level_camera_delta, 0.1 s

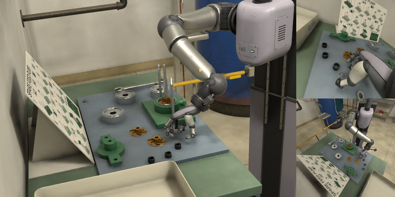R 47 626 1070, -15 88 -44, -94 1 33, 23, tips 13 15 90, 13 64 91, 6 37 62, -8 33 55. Base. Camera 658, -3 41 91, 100 8 0

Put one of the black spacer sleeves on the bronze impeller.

R493514484500500500496t501502500i501496500m500500499r500500500 B500500500
